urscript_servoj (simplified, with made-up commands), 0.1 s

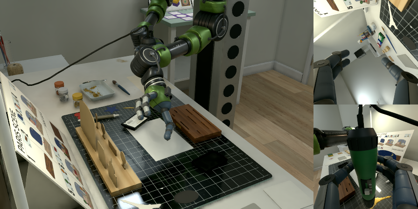R joints -45 -21 97 102 -51 -18, 307 162 202, 57 82 0, 82 -57 0, 42, tips 0 -31 145, 12 29 146, -12 27 145. L joints 20 -5 94 -52 -73 27, 474 547 174, 50 85 -15, -61 22 -76, 75, tips 0 47 146, 12 -46 147, -12 -45 147. Torso joints 702. Base. Camera 817 1213 634, -40 -78 -47, -89 46 0
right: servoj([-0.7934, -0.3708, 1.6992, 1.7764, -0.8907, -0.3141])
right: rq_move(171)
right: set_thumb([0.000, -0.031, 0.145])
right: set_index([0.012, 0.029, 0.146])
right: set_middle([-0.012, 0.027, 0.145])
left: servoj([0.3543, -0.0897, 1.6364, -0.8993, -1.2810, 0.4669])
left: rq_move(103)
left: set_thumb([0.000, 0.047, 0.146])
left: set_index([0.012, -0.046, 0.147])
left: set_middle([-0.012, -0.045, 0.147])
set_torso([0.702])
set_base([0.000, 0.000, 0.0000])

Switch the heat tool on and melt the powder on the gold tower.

right: servoj([-0.7879, -0.3823, 1.7077, 1.7758, -0.8964, -0.3184])
right: rq_move(200)
right: set_thumb([0.000, -0.002, 0.135])
right: set_index([0.012, 0.006, 0.139])
right: set_middle([-0.012, 0.004, 0.137])
left: rq_move(102)
left: set_index([0.012, -0.045, 0.147])
set_base([0.000, 0.000, -0.0001])
